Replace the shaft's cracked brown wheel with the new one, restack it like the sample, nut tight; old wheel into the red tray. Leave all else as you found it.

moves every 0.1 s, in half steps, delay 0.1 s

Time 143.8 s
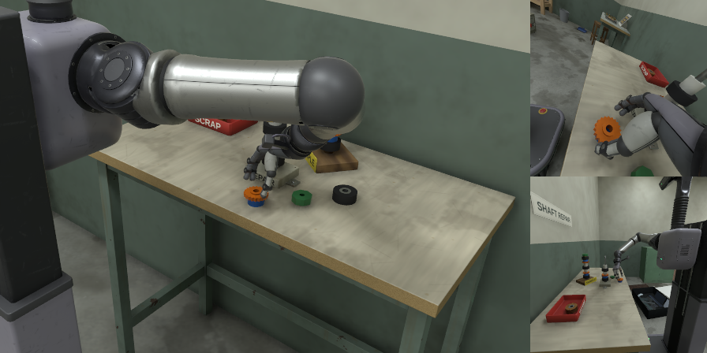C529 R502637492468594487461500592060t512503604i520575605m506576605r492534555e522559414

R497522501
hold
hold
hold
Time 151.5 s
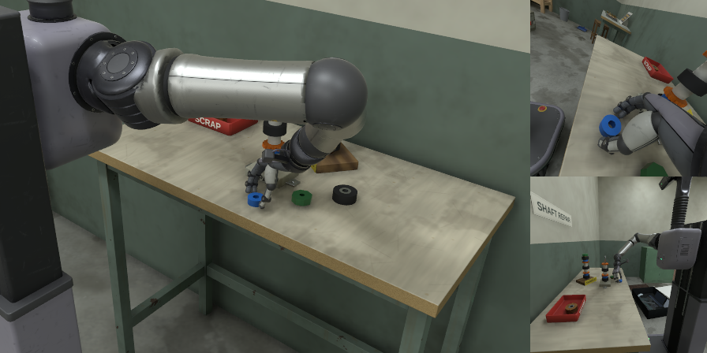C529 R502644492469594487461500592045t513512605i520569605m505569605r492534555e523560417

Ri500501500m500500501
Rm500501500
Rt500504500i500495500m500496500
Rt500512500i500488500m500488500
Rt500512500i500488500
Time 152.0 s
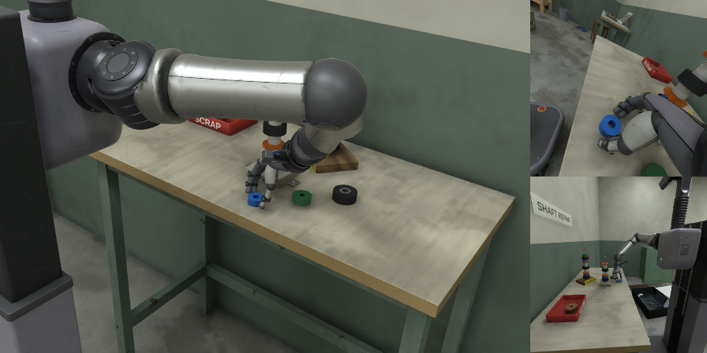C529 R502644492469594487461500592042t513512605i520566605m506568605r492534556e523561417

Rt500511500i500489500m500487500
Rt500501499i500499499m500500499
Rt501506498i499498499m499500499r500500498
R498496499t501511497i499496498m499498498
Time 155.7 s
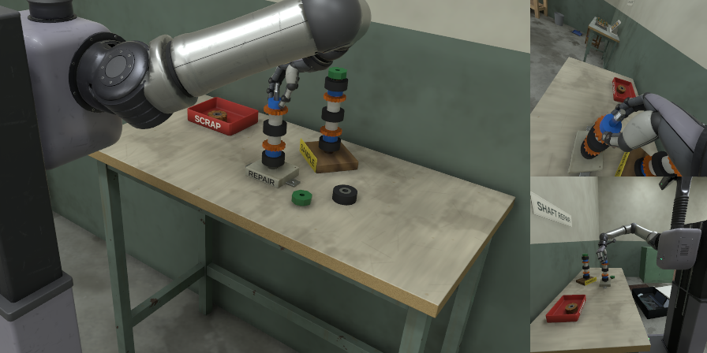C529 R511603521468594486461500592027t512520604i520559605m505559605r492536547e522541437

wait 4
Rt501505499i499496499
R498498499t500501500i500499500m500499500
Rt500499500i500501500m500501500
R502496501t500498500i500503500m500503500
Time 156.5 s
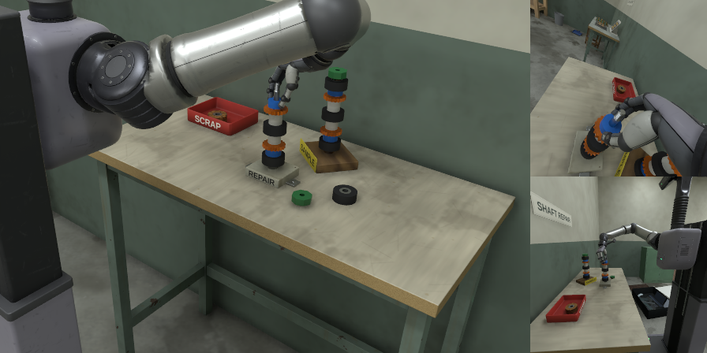C529 R511603521469594487461500592028t513519605i520560605m505559605r492536547e522541437

R520484510t500497500i500504500m500504500
R543472517t500494500i500505500m500506500r500500501
R556484509t500487500i500513500m500513500r500499504
R559512491t500486500i500513500m500513500r500498505
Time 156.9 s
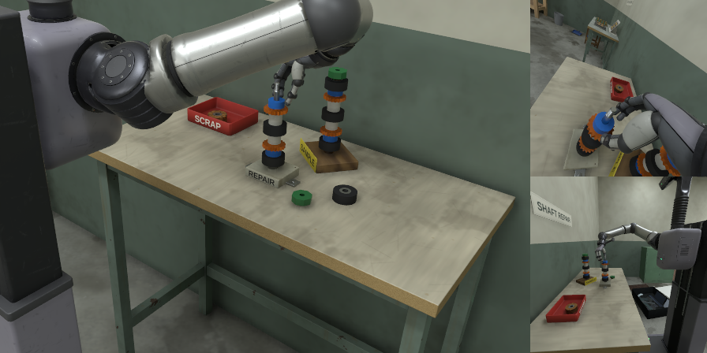C529 R515601522469594487461500592038t512515605i520565605m505565605r492536548e522541438

R564548470t500489500m500510500r500498505
R569574452r500499504
R574590443r500500503
R575598440
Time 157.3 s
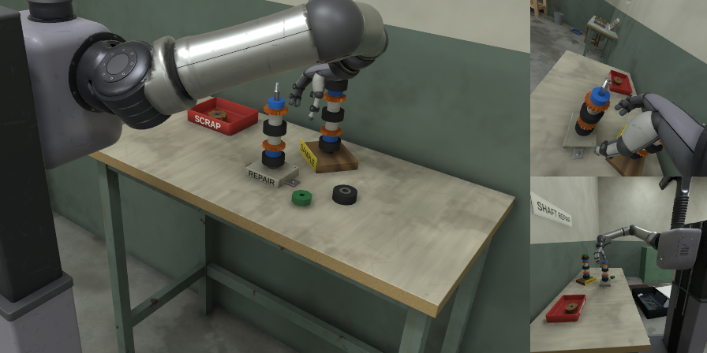C529 R525608517468594487461500592062t512502605i520576605m505577605r492534554e523545438

R576602438
R576602438
R574600437
R571596440
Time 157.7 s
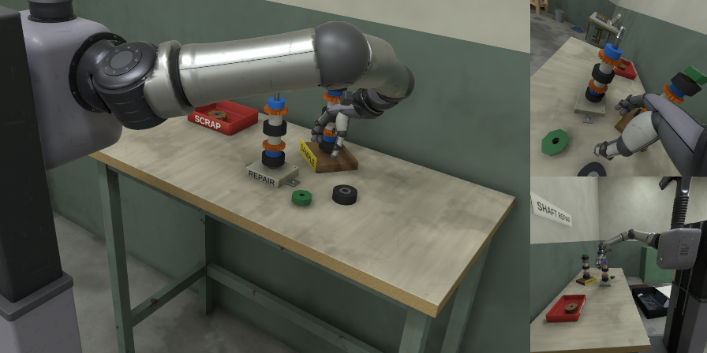C529 R537624508468594487461500592063t512501605i520576605m505577605r492534555e526553436

R560580449
R545560462
R526536477
hold
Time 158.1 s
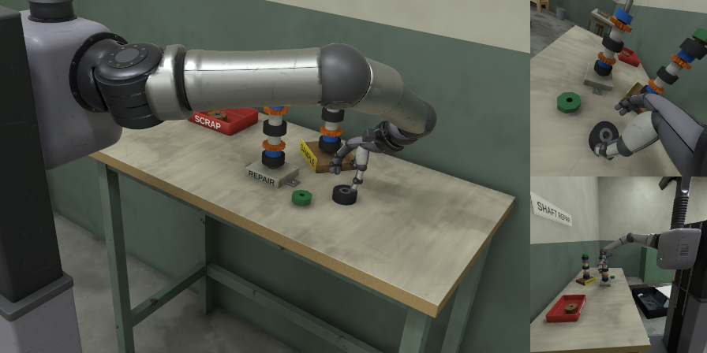C529 R547636500468594487461500592063t512501605i520576605m505577605r492534555e527561438

hold
hold
hold
R498512499
R498526499
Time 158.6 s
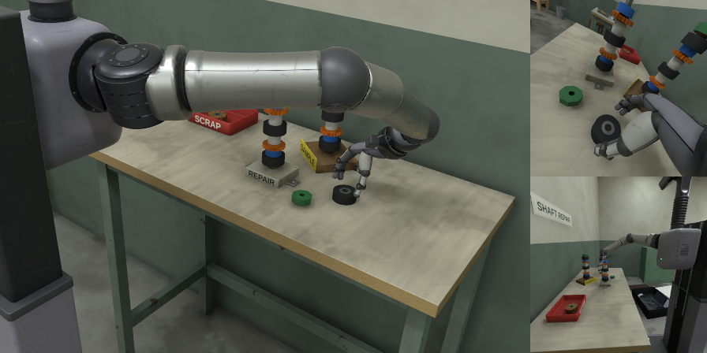C529 R548638499469594487461500592063t512501605i520576605m505577605r492534555e527563438

R498534499
R497530501
R497520501
hold
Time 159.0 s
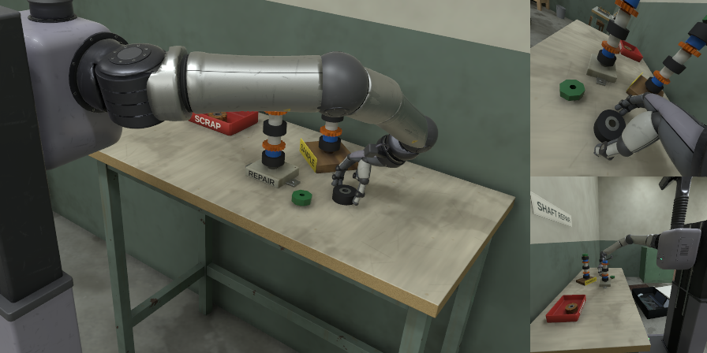C529 R548643499468594486461500592063t512501605i520576605m505577605r492534555e527565440

hold
R498500499
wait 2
R498498499t500508500i500491500m500492500
Rt500511500i500487500m500488500
Rt500511500i500488500m500488500
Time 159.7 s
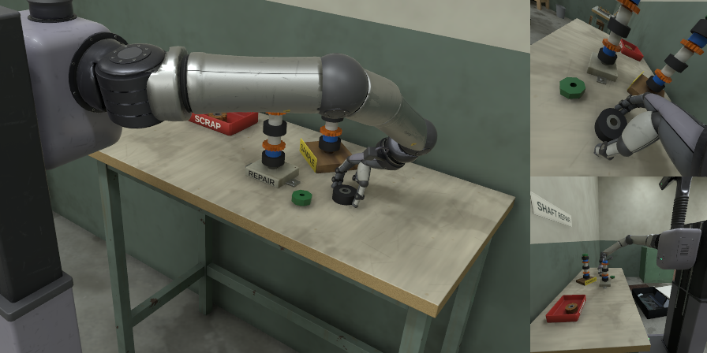C529 R548644499469594487461500592060t512503605i520575605m505576605r492534555e527566441

Rt500510500i500499500m500490500
Rt500498500m500498500
R498494499t501503500i499497500
R497464501t501508499i499494500m500497499r500500498
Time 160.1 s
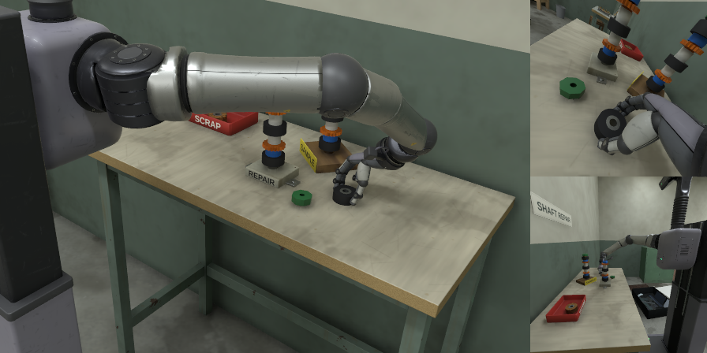C529 R548644499469594487461500592045t512509605i520568605m506566606r492534555e527566441

R492428504t501513498i499493499m500495498e498470472
R480396511r500500497
R465382518t500512499i500492499m500494499
R450378526r500500498
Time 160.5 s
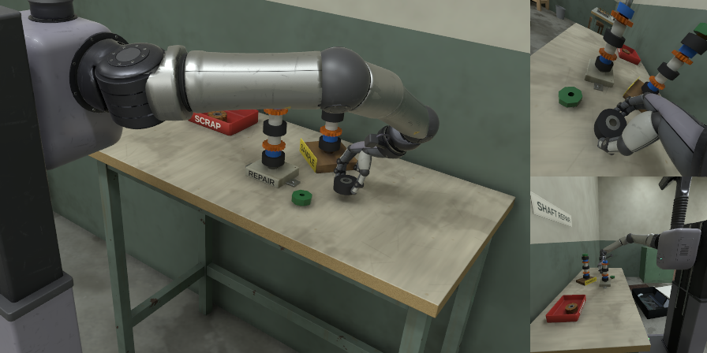C529 R547636499469594487461500592043t513510604i520566605m506566605r492534553e527562437

R437382535r500500498
R429384539
R427386540t501513499i499494500r500500498
R427386540
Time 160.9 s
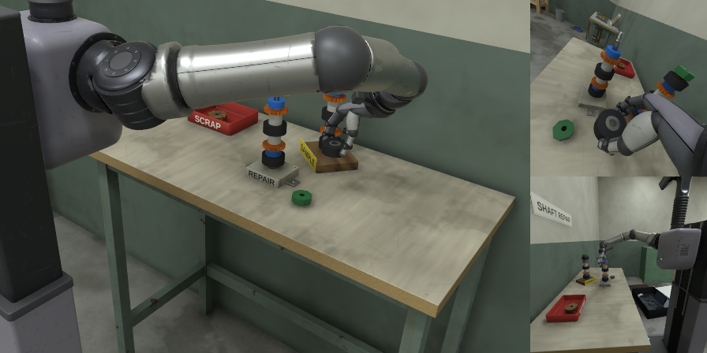C529 R539617504469594487461500592043t512509605i521565605m506565605r492534551e525553432

R427386540i499494499r500501498
R427388540
R425392539
R422412541r500501499
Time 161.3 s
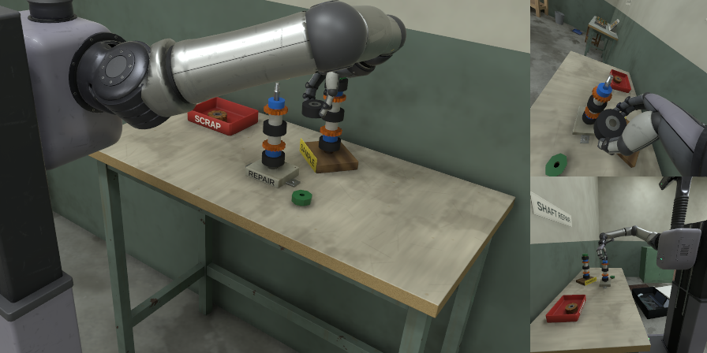C529 R528599511469594487461500592043t512510605i520566605m506565605r492535549e522545431

R422438541
R425470539e492480519
R432494536
R452504527
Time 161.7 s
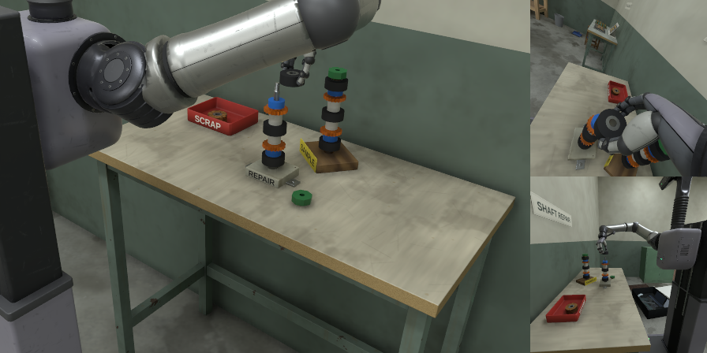C529 R516588518469594486461500592043t512510605i520566605m506565605r492536548e520538433

hold
hold
hold
hold
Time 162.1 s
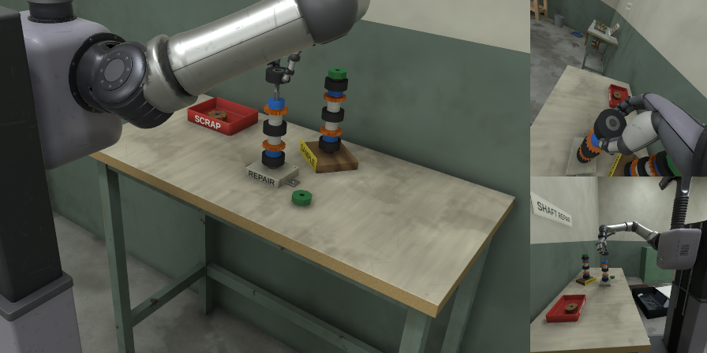C529 R510589521469594486461500592043t512510605i520566605m506565605r492536548e520538435

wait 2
R497502501
R497506501
R497514501
R497524501
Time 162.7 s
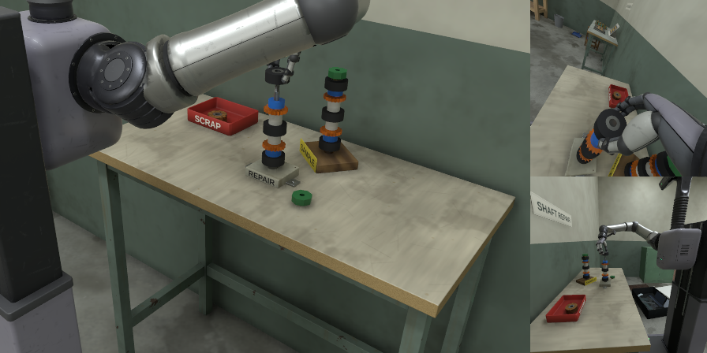C529 R510589521469594487461500592043t512510605i520566605m506565605r492536548e520538435

R497546501
R498562499t502513499r500501499
R498554499
hold
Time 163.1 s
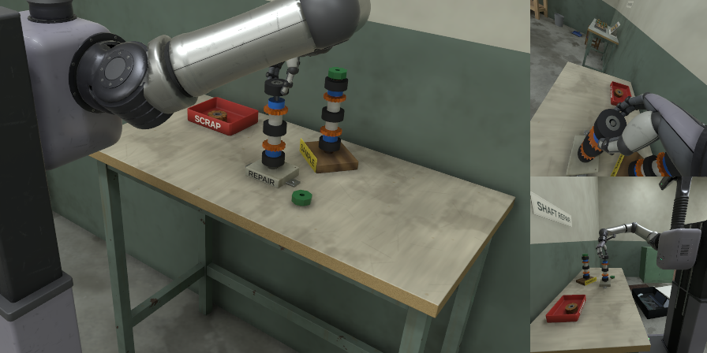C529 R510596521469594486461500592043t512510605i520566605m506565605r492536547e521540436

hold
hold
hold
R497500501
Rt501510499i499495499m500496499
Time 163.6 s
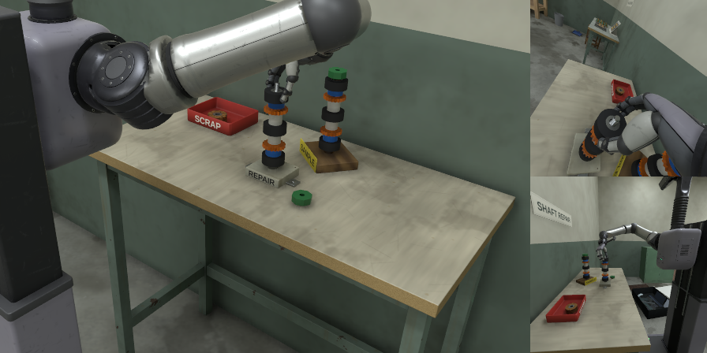C529 R510599521469594487461500592043t513510605i520566605m506565605r492537547e521541436

R497498501t500503500i500498500m500499500
Rt500499500i500501500m500501500
Rt500498500i500502500m500502500
R504498501t500497500i500503500m500503500
R527492513t500496500i500504500m500504500
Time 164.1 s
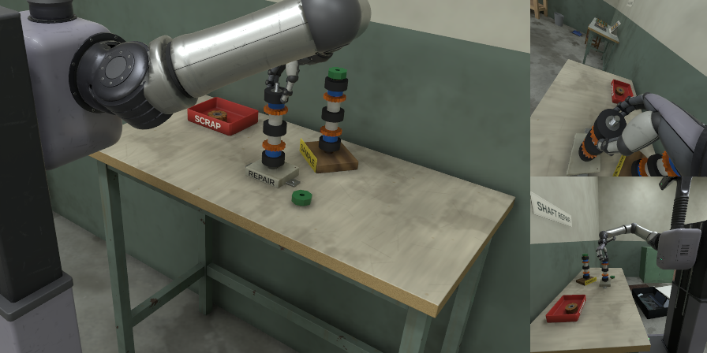C529 R510599521469594487461500592047t513508605i520567605m506567605r492537547e521541436

R556488524t500495500i500508500m500508500r500499504
R572490524501500498500t500497500i500506500r500497505
R574502512502498494500r500498505
R563530480505496489500r500499504
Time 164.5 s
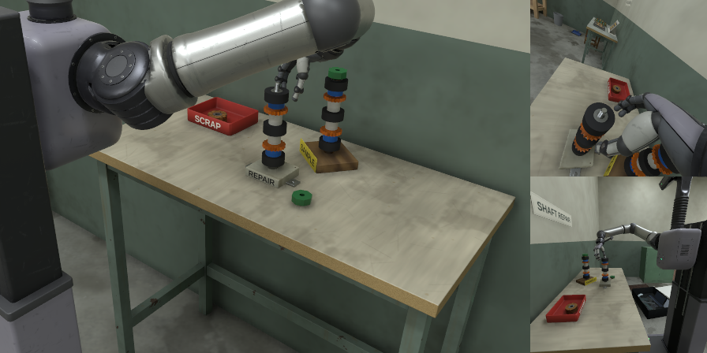C529 R517598524469594486461500592058t513503605i520574605m506574605r492535550e522542440

R550558448507494483500r500500504
R536582423508494480500
R523594413512492476500
R510602409512492474500
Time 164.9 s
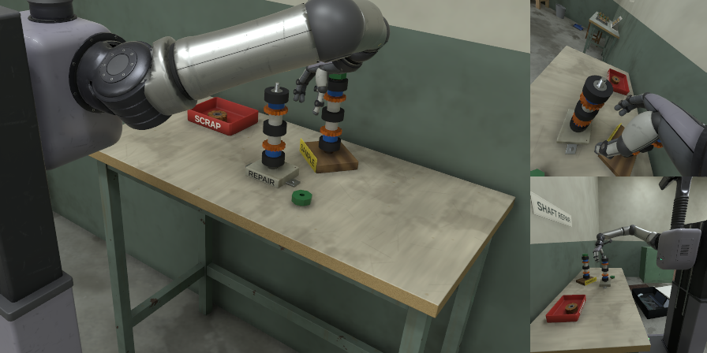C529 R527605518476596489459500591060t513503605i520575605m506575605r492534555e523545436

R499608410512492474500
R487610412512492476500
R478608416512490476500e486572403
R474596429510492480500
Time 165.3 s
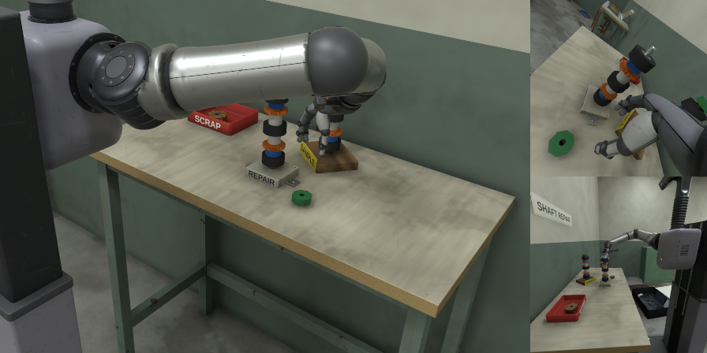C529 R528623504490599494455500589060t513503605i520575605m506575605r492534555e523553422

R475578444509494484500
R482548465507496490500
R489526482
hold
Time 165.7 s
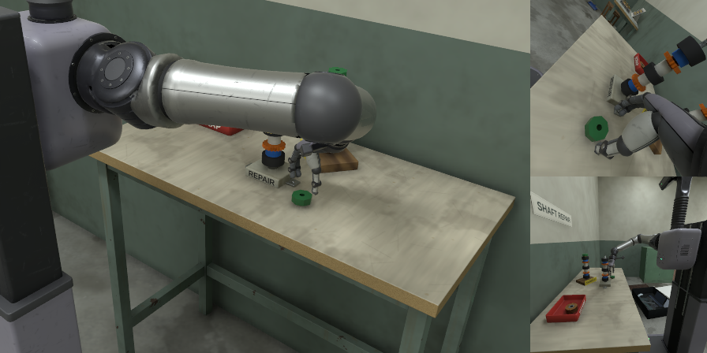C529 R525636494499600500452500588060t513503605i520575605m506575605r492534555e520563410

hold
hold
hold
R497512501t500503500i499497500m500497500
R497526501i499498500m500498500
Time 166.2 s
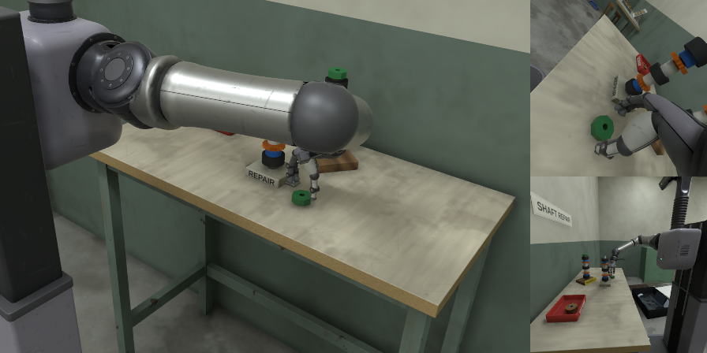C529 R525637493500600500451500587060t513503605i520575605m506575605r492534555e520565409

R497534501t500507500i499496500m499496499r500500498
R497532501t500501500i500499500m500499500r500499500
R499522502t500504500i500497500m500497500
Rt500499500i501500500m500500501r500500501
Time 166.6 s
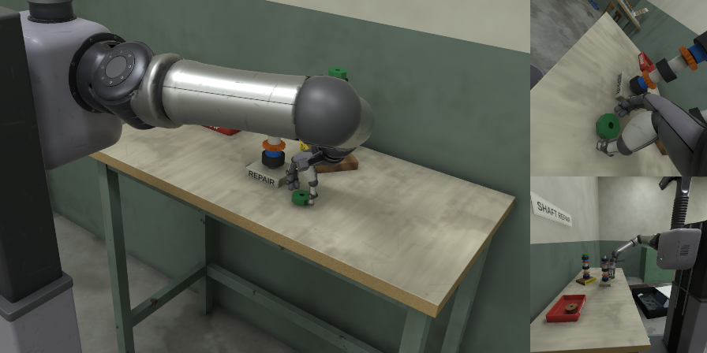C529 R525642493500600500451500587052t513508605i519572605m505572605r492534554e521564411

hold
Ri500501500m500501500
R498498499
hold
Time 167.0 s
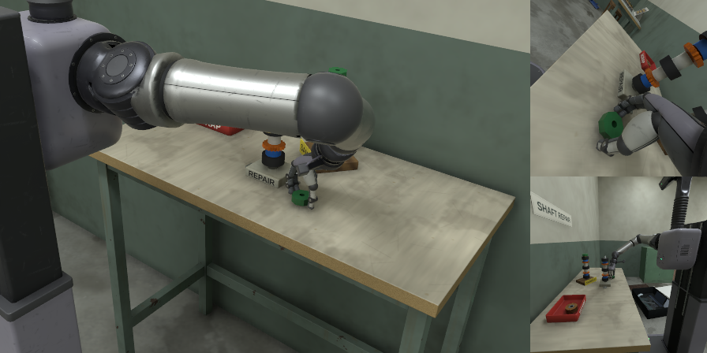C529 R525643493500600500451500587052t513507605i520572605m505572606r492534555e521563412

hold
Rt500503500i500496500m500496500
R497496501t500511500i500488500m500488500
Ri500488500m500488500
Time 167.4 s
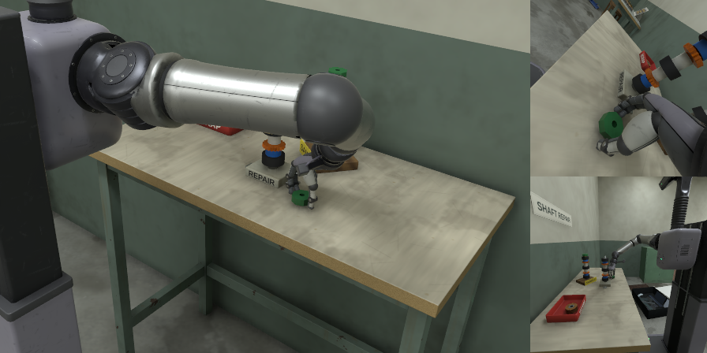C529 R525643493500600500451500587049t513508605i520570605m505570605r492534555e521563412

R497498501t500511500i500488500m500488500
Rt500500499i500499500m500499500
R500494500t500505499i500499499m500499499
R500462500t501511498i499498499m500498498r500500498
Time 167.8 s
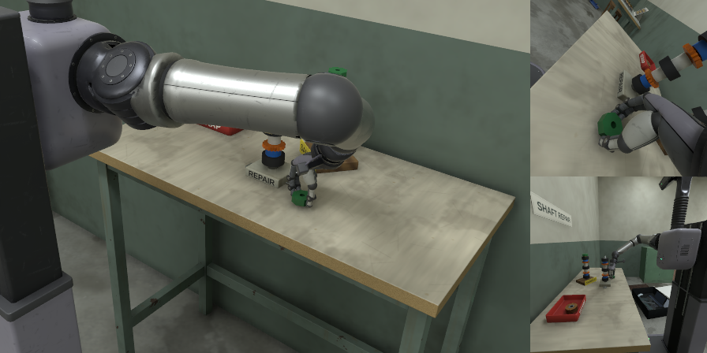C529 R525643493500600500451500587036t513513605i520561606m505562606r492534555e521563412

R499420502t501513498i499495499m500495498
R496382505t501511498r500500497
R491362508t501512498i499493499m500493498
R488352517498496499500r500500498
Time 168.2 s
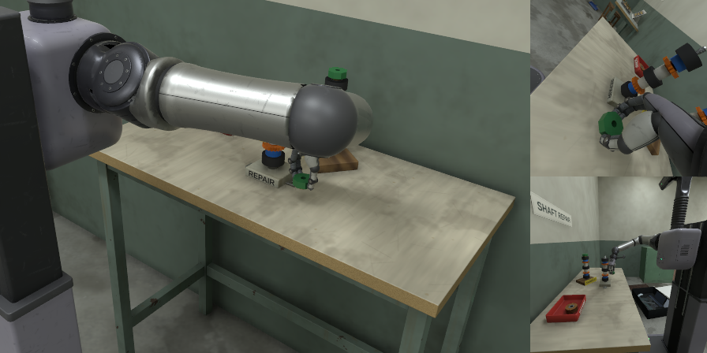C529 R525631493500600501451499587034t513515604i520562605m506562605r492534553e519565407

R483352526498492499500r500500498
R477354541498486499500r500500498
R469360553500484500500
R461366565500482500500i500493499r500500498e505398564
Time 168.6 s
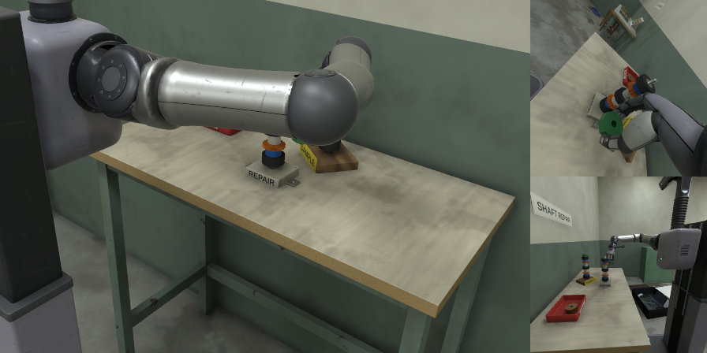C529 R522608498500600500447500585034t513515604i520562605m506562605r492534550e519561407

R456376574500484500500
R452402581500486500500
R449434583500488500500r500501498
R450468581
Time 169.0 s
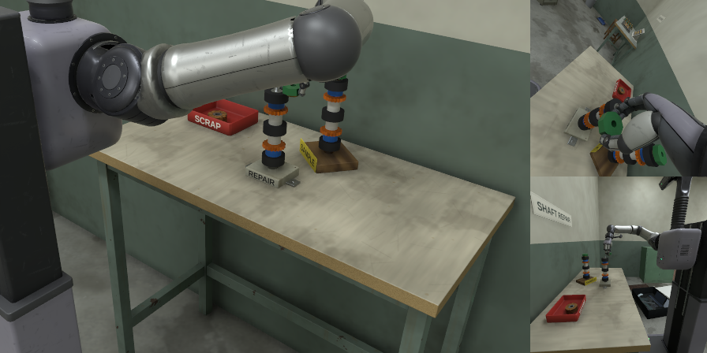C529 R516589509501600499440501580034t513515604i520561606m506562605r492534549e519545418

R456494574
R469504553
Rr500501500
R490502512502500501500
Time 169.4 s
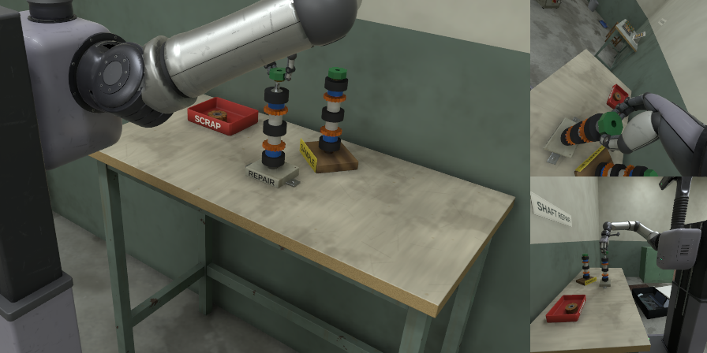C529 R510588520501600499438501579034t513515604i520561606m506562605r492535547e519537430

hold
hold
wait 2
R499502502
R499508502
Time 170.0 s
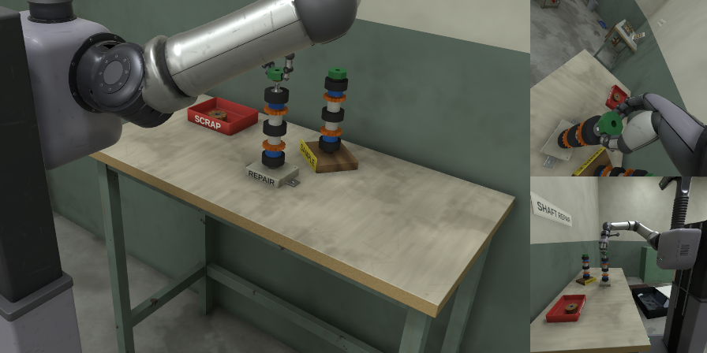C529 R510588521500600500438500579034t513515604i520561606m506562605r492536547e519537431

R499514504
R497518501
R497514501
hold
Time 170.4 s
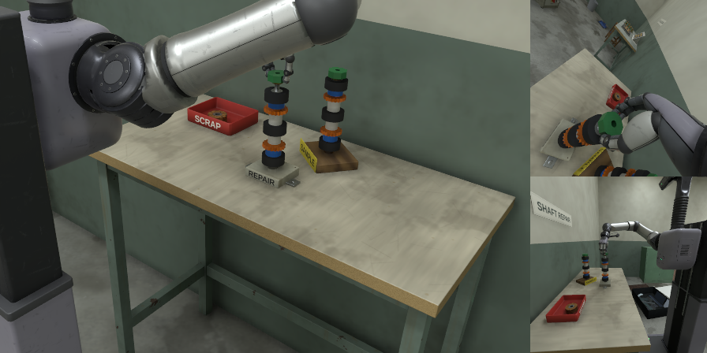C529 R510590521500600500438500579034t513515604i520561606m506562605r492536547e519537432

hold
hold
hold
R497506501
R497510501500506500500
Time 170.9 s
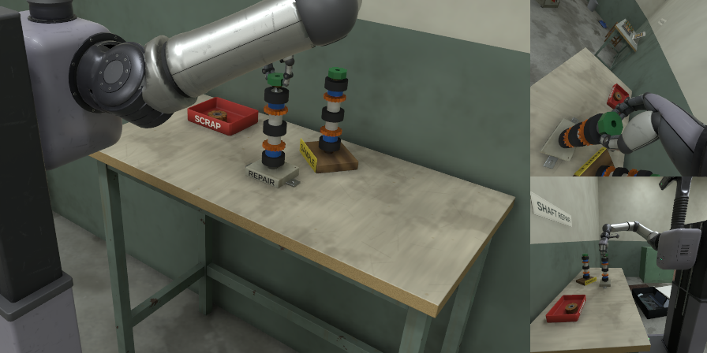C529 R510591521500600500438500579034t513515604i520561606m506562605r492536547e519537432

R498510499500538500500
R500506500500576500500
R497502501500606500500t502512498m500496499
R497502501500614500500
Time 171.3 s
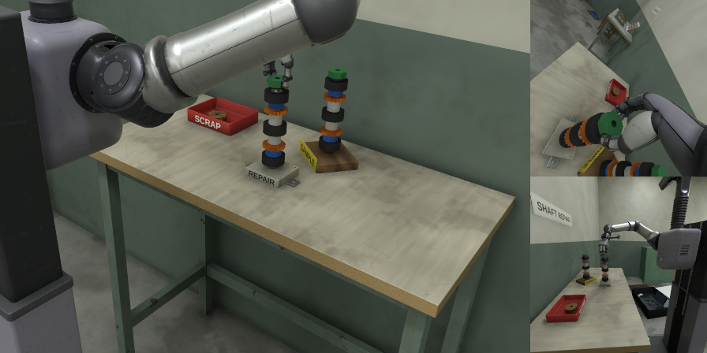C529 R510592521501600500452501588033t512515604i521561605m506560605r492536547e518535430

R498500499502588501500
R500500500t505513499
hold
Rt507513499i498495499
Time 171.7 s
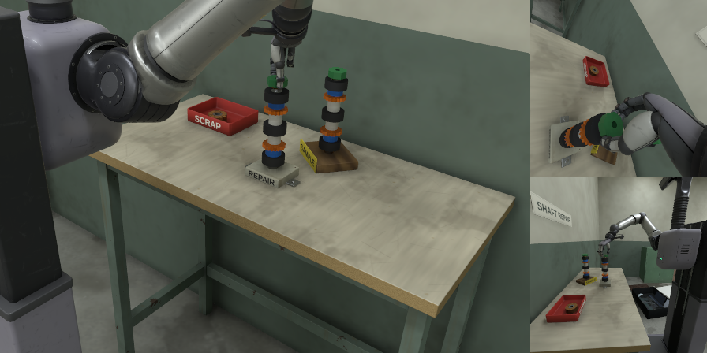C529 R510592521500600500499500600033t510514604i521560605m506560605r492536547e507520430

hold
hold
R497502510t503509499i499495499m500497500
R492502519t501503500i500498500m500499500e503500518
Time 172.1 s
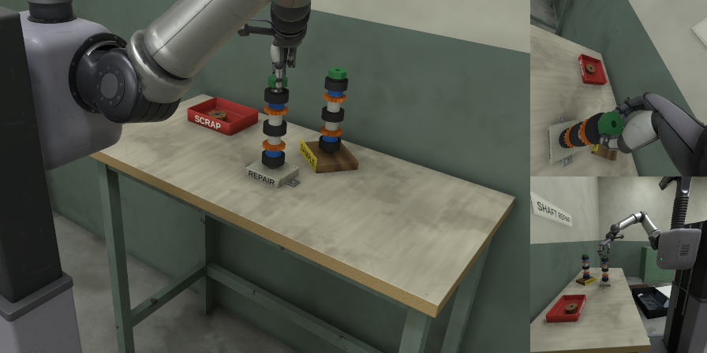C529 R510592521500600500503500600033t513514605i519561605m506560605r492536547e505519430

R475500534t500499500i500501500m500501500e495488536
R460498548t500499500i501503500m500503500e484478552
R460496563t502501500i501505500m500505500e482480564
R476498570t502505500i500506500m500505500e492492565
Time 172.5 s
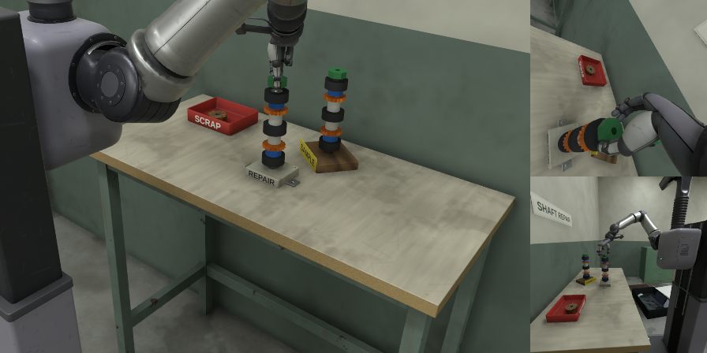C529 R508592524500600499503500600045t510503605i520561605m505561605r492536547e505517434

R509498566t500503500i500513500m500512500r500499504e511510554
R540500552t497502500i500512500m500512500e527524536
R558500522t495500500m500510500r500499505e534532506
R563502492t491500500r500499504e536534480
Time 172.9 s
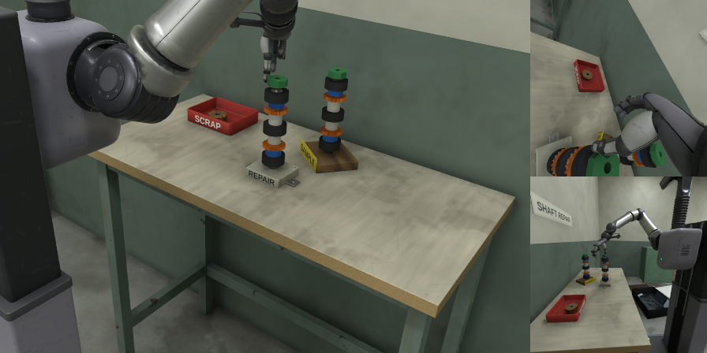C529 R507592534500600500504500600057t519502604i520573606m506572605r492535550e505517443

R549502463t489496500r500499504e526526456
R526504443t490492499e513516443
R491502441t494489499e495498448
R458500453t499489498e480484462
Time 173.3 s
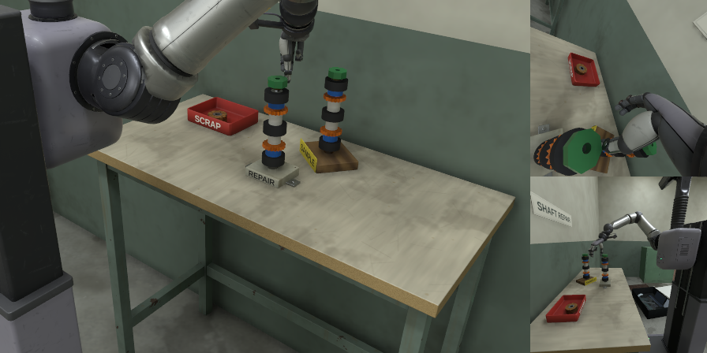C529 R515592531500600500503500600055t508508605i520576605m506576605r492534555e509521439

R439498481t502493499e471470493
R436500510t505495499e468468522
R453498536t507500501e476476543
R475498555t508503501e489490555
